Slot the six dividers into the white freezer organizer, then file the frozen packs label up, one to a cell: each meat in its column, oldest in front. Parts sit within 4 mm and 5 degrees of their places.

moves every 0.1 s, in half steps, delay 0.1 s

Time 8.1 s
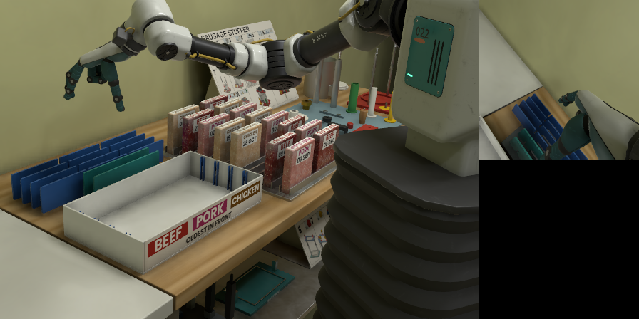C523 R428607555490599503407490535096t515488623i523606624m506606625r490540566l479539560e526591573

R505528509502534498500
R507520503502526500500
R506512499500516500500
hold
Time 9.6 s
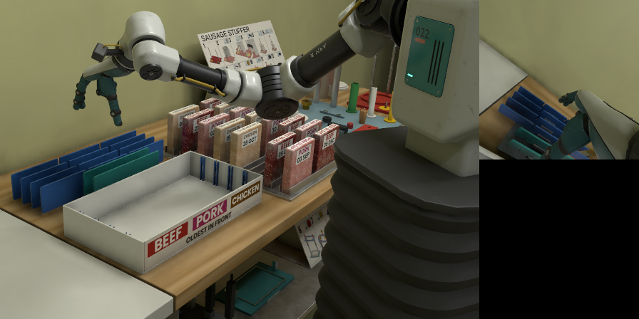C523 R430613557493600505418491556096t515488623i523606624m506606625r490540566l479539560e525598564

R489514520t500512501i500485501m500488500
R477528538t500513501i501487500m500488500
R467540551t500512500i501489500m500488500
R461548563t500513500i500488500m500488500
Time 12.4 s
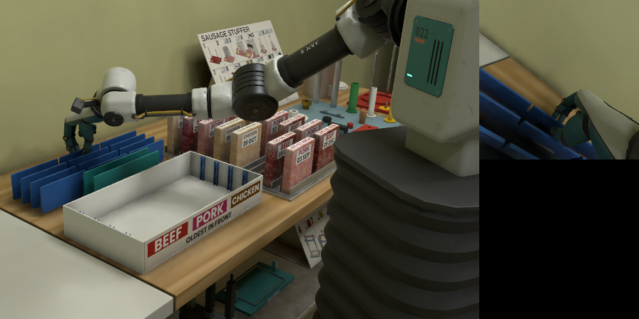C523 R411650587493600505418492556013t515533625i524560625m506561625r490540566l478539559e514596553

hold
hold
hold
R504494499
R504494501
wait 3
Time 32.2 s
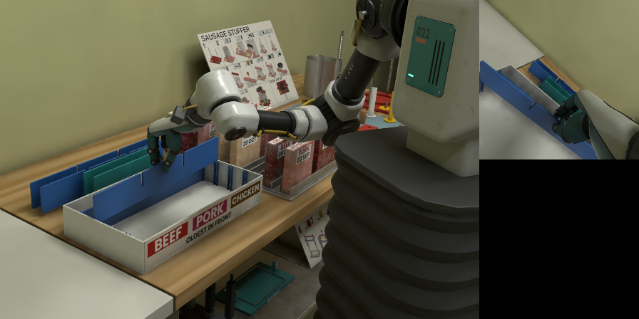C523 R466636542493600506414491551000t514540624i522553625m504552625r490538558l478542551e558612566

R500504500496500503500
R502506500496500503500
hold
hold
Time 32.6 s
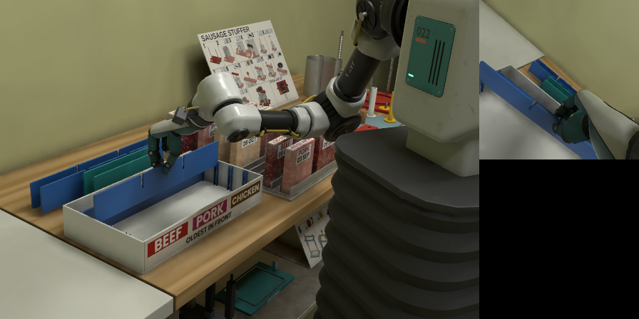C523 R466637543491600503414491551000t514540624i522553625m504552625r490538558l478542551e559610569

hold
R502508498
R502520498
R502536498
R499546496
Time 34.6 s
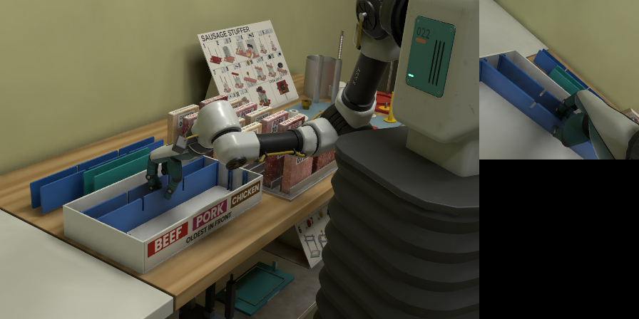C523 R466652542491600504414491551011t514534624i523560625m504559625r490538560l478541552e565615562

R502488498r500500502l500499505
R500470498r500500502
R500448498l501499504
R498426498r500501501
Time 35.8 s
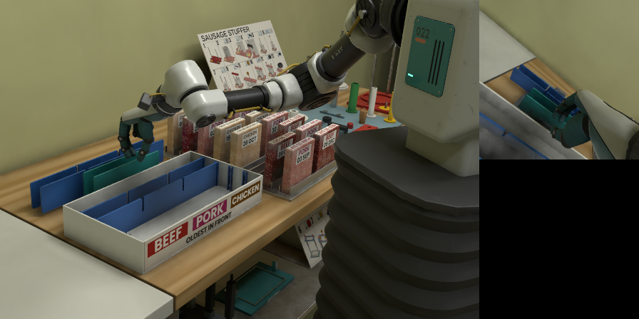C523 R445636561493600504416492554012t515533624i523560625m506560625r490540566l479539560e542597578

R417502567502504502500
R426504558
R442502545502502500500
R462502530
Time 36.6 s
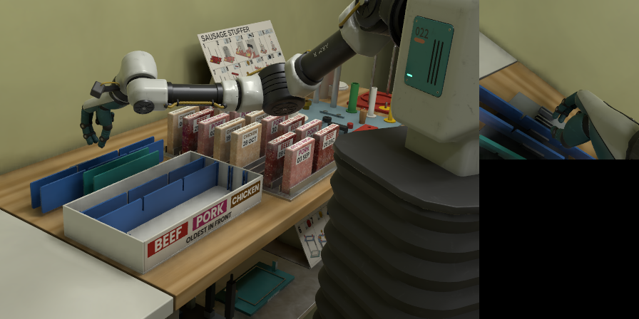C523 R424638578493600504418492557012t515533624i523560625m506560625r490540566l479539560e529598569

hold
R502496498
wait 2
R504496499
hold
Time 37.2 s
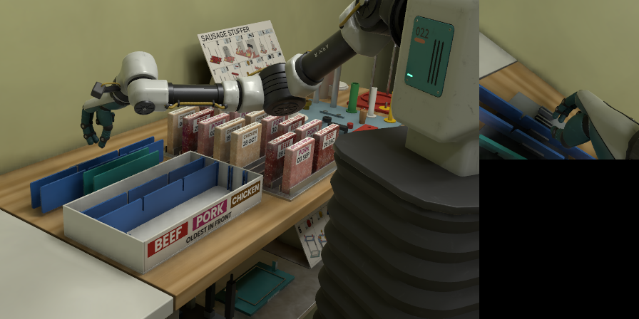C523 R424638578493600504418491557012t515533624i523560625m506560625r490540566l479539560e529598569

hold
R502496498
R502498498
R502512498
R502528498
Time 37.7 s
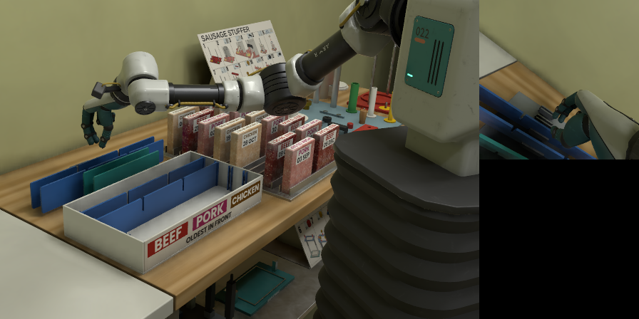C523 R424639578493600505418491557012t515533624i523560625m506560625r490540566l479539560e529598569

R504540497
R504540499
R502536498
R502526498
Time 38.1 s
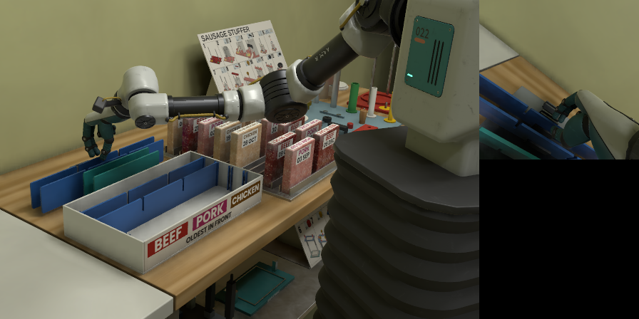C523 R424647578493600504418492557012t515533624i523560625m506560625r490540566l479539560e530601566

R502512498
hold
hold
hold
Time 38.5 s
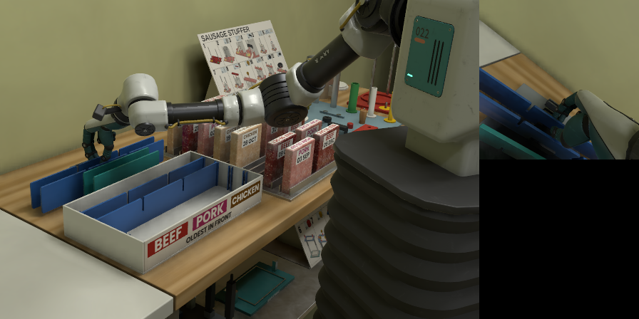C523 R424650578493600504418492557012t515533624i523560625m506560625r490540566l479539560e530602564

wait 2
R502496500
hold
R502496500
hold
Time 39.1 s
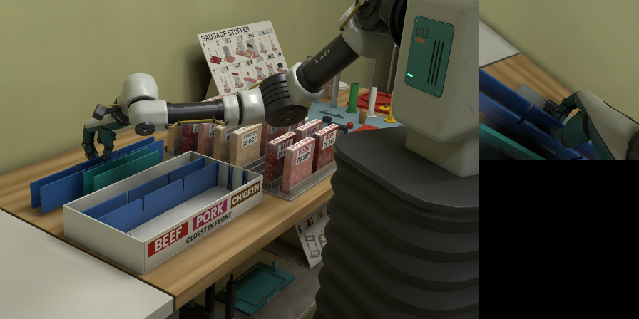C523 R424650578493600504418491557012t515533624i523560625m506560625r490540566l479539560e530602564

hold
Rt500504500i500495500m500495500
hold
Ri500494500m500495500
Rt500504500i500494500m500495500
Ri500495500m500495500
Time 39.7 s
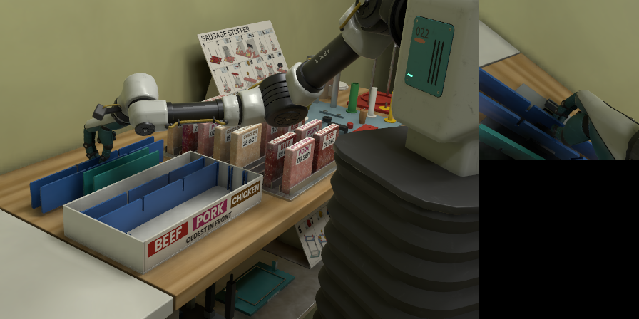C523 R424650578493600504418492557004t515536624i523555626m506556625r490540566l479539560e530602564

Rt500499500i500498499m501500500
Rt501509497i499495498m500497498r500500499l500501499
Rt502518493i498492496m499494496r500500497l500500498
Rt503524490i497489495m499490494l501500497
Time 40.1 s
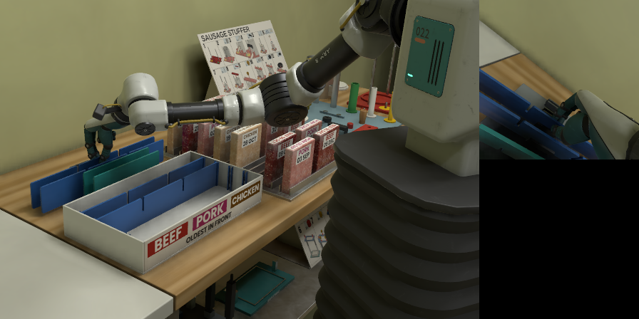C523 R424650578493600504418492557000t515537624i524552626m506553625r490540565l479539559e530602564

Rr500500497l501500497
R502494498i497488495m499489494r500500497
R502492498m499490495l500500498
R504484497r500500497l500500498
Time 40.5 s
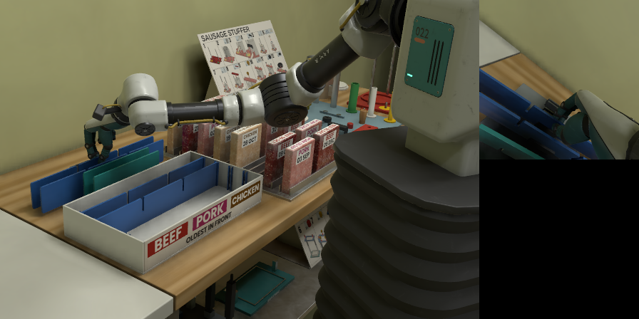C523 R424650578493600504418492557000t515539624i524552625m506553625r491540561l479539556e530602564

R504474497l500500498
R504458497r499500497l500501498
R504438497
R504420499
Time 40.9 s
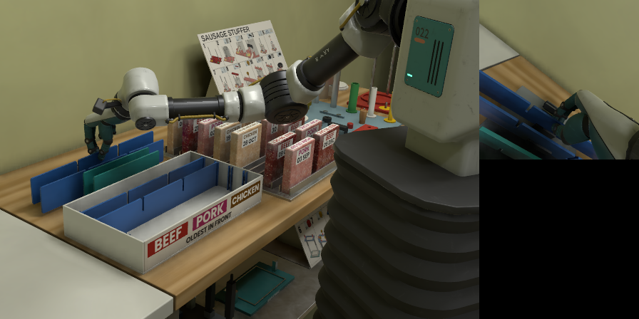C523 R424644578493600505418491557000t515539624i524552625m507552625r490540558l479540553e530599568

R504410497t502522491r500501499l500501498
R509418493
R522440483
R540464468502500498500r500501499l500501499
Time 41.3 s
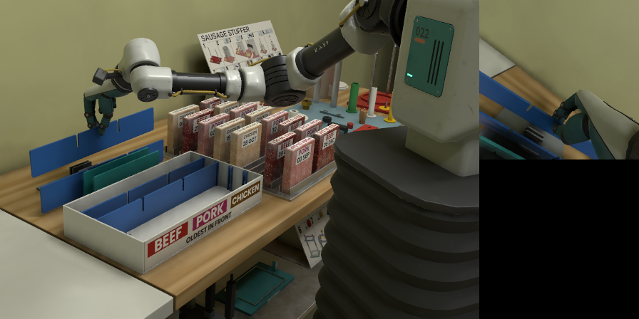C523 R426627577492600505418491557000t515539624i524552625m507553625r490541557l478541551e530592576

R561482450
R576494438
R583498433r500502499
R585500431
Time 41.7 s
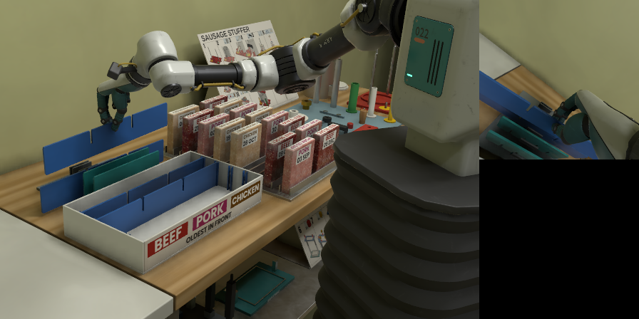C523 R439624567493600506418491557000t515539624i524552625m507553625r490542556l478542551e538587584

R585500431502500498500
R586500430
R585500431
R583500431500502498500
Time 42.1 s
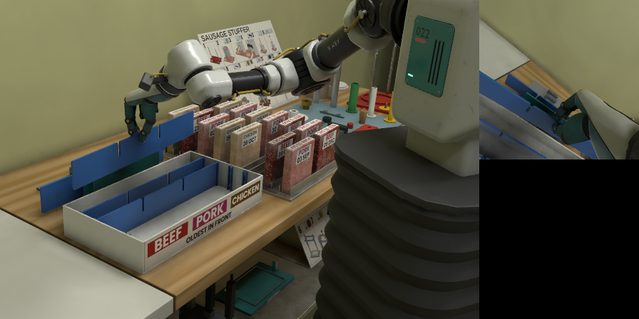C523 R456625553493600507418490557000t515539624i524552625m507553625r490543556l478542550e546595581

R579500431502502498500
R570504439
R555508451
R535514466
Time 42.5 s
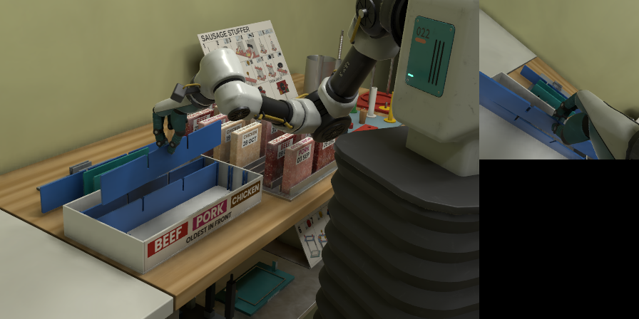C523 R472625540494600507418491557000t515539624i524552625m507553625r490543556l478542550e557616559

R518518483
R505516493
hold
R501500496
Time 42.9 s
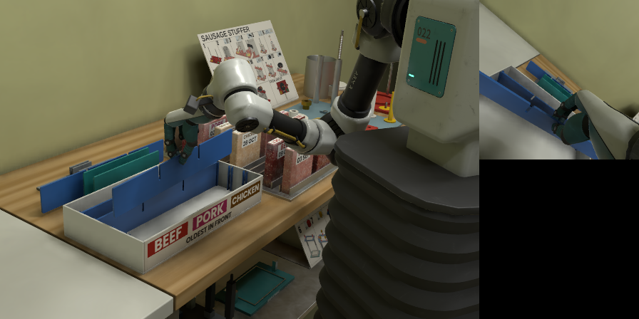C523 R475629537494600507418491557000t515539624i524552625m507553625r490543556l478542550e561619554

R501498496
hold
Rt503522491r499497501
hold
hold
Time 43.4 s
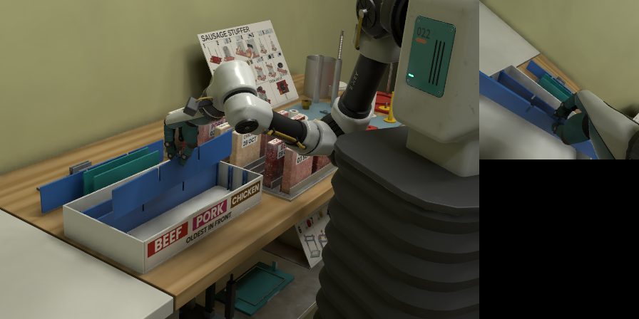C523 R475629537494600507418491557000t515539624i524552625m507553625r489540557l478542550e561619554

Rr500498502
hold
Rr501498502
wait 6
R499498494
hold
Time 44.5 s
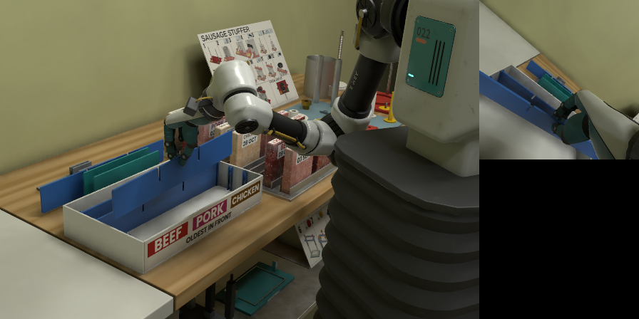C523 R475629537494600507418491557000t515539624i524552625m507553625r491538559l478542551e561619553

hold
hold
R500502498500502500500
R500506498502504502500
R500508498502504502500
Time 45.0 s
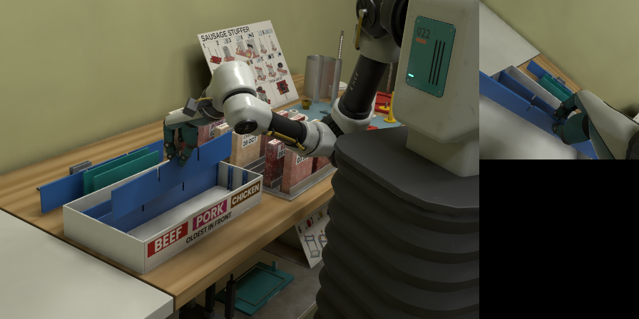C523 R475630537494600507419491558000t515539624i524552625m507553625r491538559l478542551e562619553

R499506496
R500510498500502502500
R500516498
R502516498
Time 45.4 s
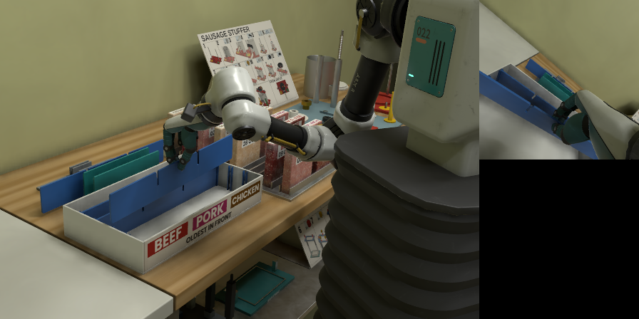C523 R475632537493599508420490559000t515539624i524552625m507553625r491538559l478542551e563620551

R499514496
R499506494
R497502494
R499502496
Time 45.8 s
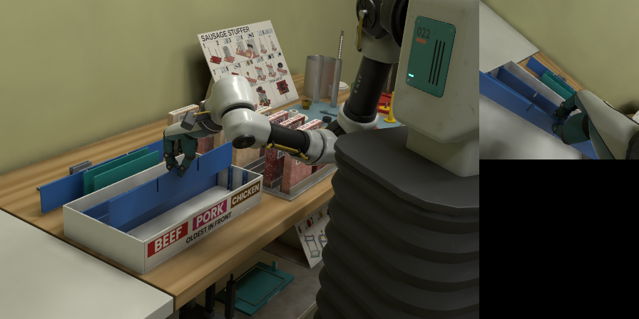C523 R475635537493599508420489559000t515539624i524552625m507553625r491538559l478542551e565621549

R499504496496500501500
R500506498496500503500
R500504498496500503500
hold
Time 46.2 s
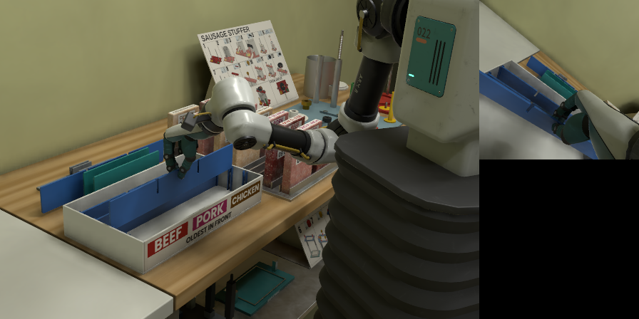C523 R475637537492599507420490560000t515539624i524552625m507553625r491538559l478542551e566620551

R499498496
R499498496
hold
R499498496
R500504498
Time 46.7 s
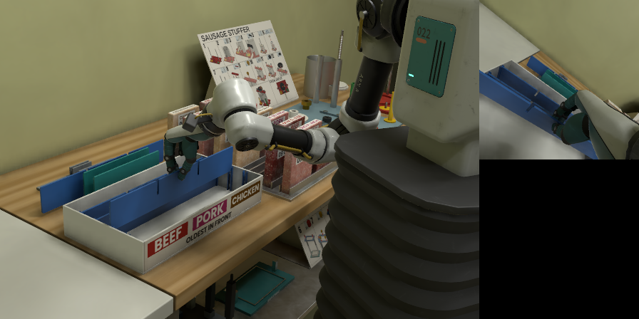C523 R475637537492599506421490560000t515539624i524552625m507553625r491538559l478542551e567620552

R500514500
R500532498
R499546496
R499548496
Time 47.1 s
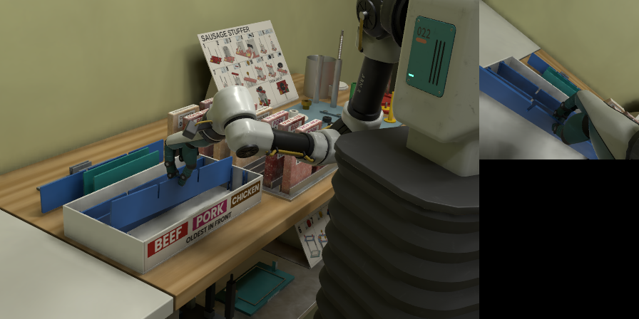C523 R475643537492599506420490560000t515539624i524552625m507553625r491538559l478542551e569620551

R499544496
R499530496
R500516498500500502500
R500506498
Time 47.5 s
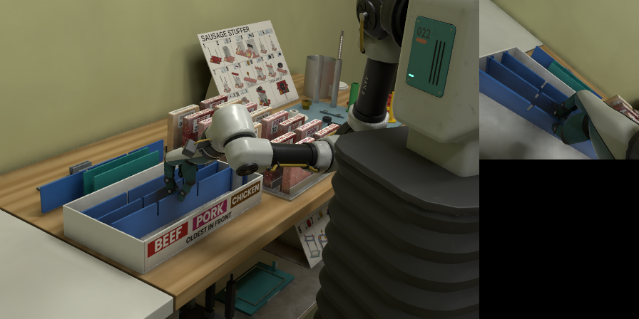C523 R475651537492599506420490560000t515539624i524552625m507553625r491538559l478542551e572621550

hold
hold
hold
Rt501511496i498494497m499495497
Rt500499500i500499500m500499500
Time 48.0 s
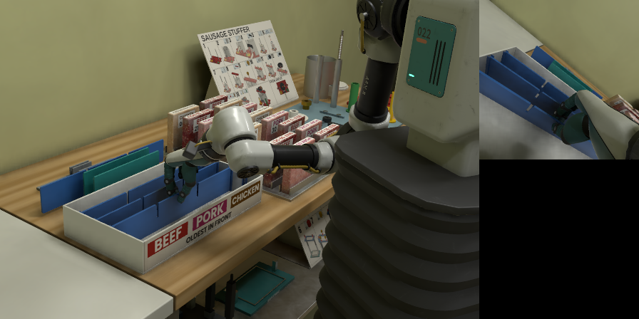C523 R475651537491599506421489560000t515539624i524552625m507553625r491538559l478542551e572621549

Rt500498500i500502500m500502500
Rt500496500i500504500m500504500
Rt500495500i500509501m500507500r500500502l500499501
Rt500495500i500507500m500506500l501498505
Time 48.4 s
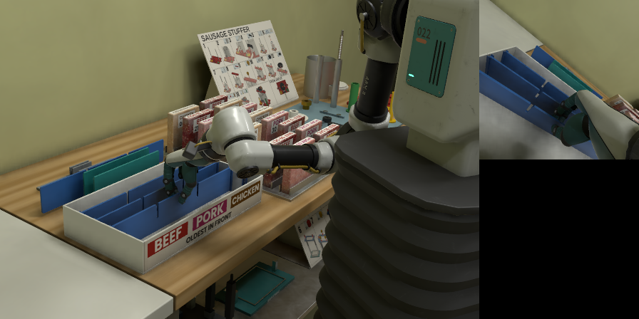C523 R475651537491599506421489560007t515535624i524557626m507557625r491538559l478542551e573621549

Rt500498500r500501505l500499504
Rr500501503l501498504
R500490498l500499504
R500476498r500501501l501499504
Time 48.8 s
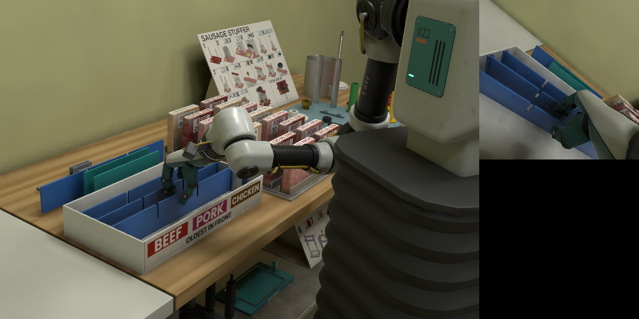C523 R475650537491599506421489560013t515532624i524561626m507561625r491539563l479539556e572621550

R500456498i500499500r500500502
R500434498r500500502
R492432503500500498500r500501501l500500501
R479444511r499501501
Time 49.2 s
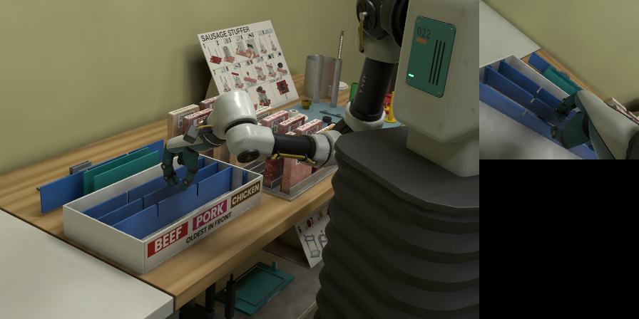C523 R475639538491599506421490560013t515533624i524560626m507561625r491539565l479539559e567619554

R460468528497500494500
R440488546495498493500
R426498556495498491500
R419502563495498491500
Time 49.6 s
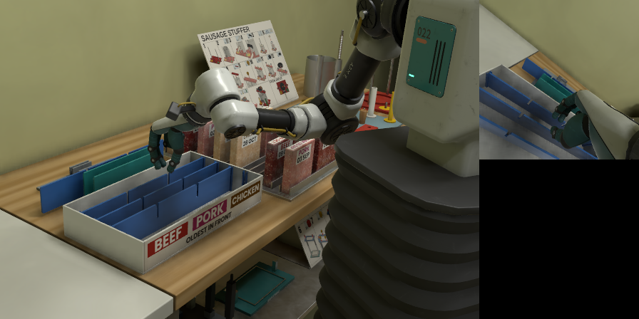C523 R464636547496600503419496559013t515533624i524560626m507561625r490540566l479539560e553607571

R417500563493498491500
R417500563493498491500
R417500563493498491500
R417502563495498491500
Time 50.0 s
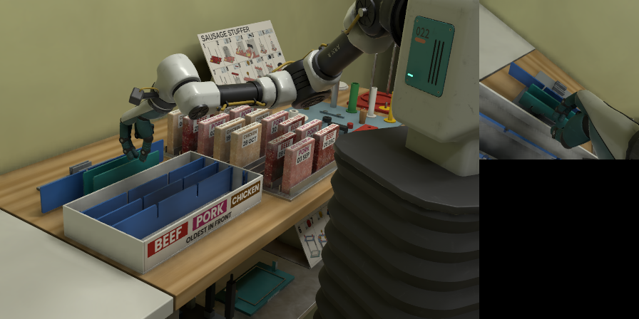C523 R446637561504600497419505558013t515533624i524560626m507561625r490540566l479539560e540595579

R422502558495498493500
R433502549495498495500
R451502536497498496500
R469502523500498498500
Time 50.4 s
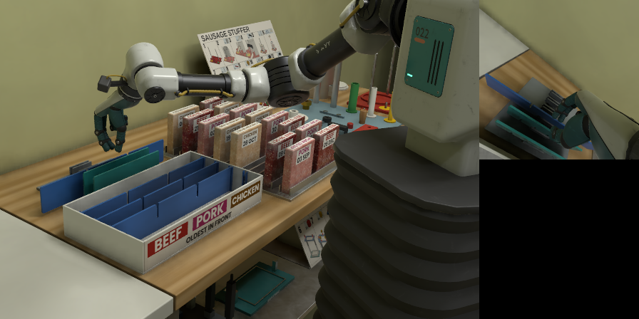C523 R432637572509599493419512557013t515533624i524560626m507561625r490540566l479539560e529594572

R485500510500498498500
hold
R502498500
hold
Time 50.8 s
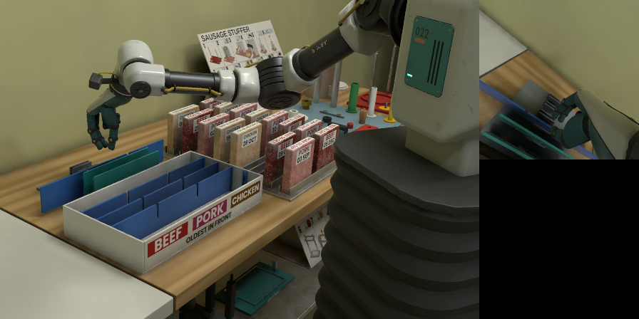C523 R430638574511599493418513556013t515533624i524560626m507561625r490540566l479539560e527595570

hold
R502496498
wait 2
R504494499
hold
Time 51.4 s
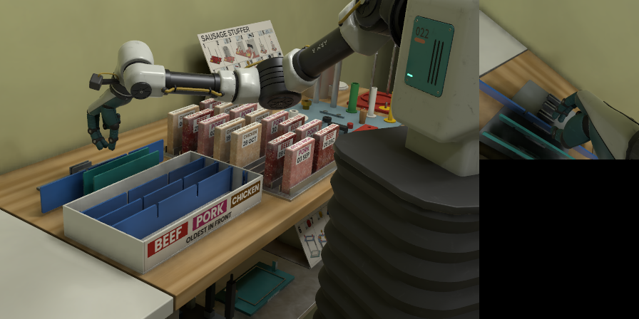C523 R430638574510599493418513556013t515533624i524560626m507561625r490540566l479539560e527595570

hold
R502498498
R502500498
R502512498
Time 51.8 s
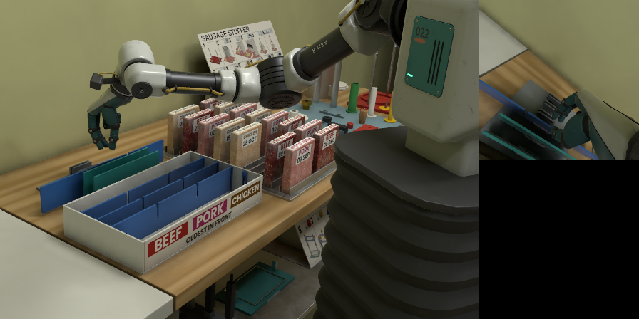C523 R430638574510599493418513556013t515533624i524560626m507561625r490540566l479539560e527595570

R502528498
R504538497
R504540497
R502534498
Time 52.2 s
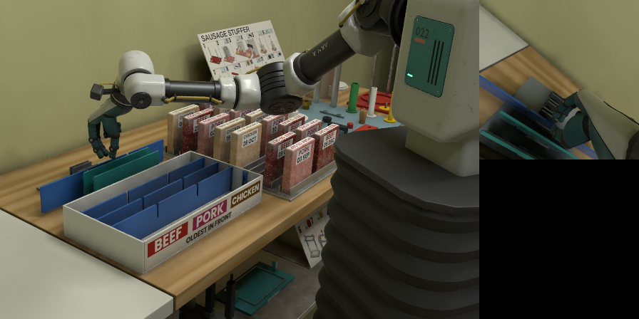C523 R430646574511599493418513556013t515533624i524560626m507561625r490540566l479539560e527598567

R502524498
R502510500
hold
hold
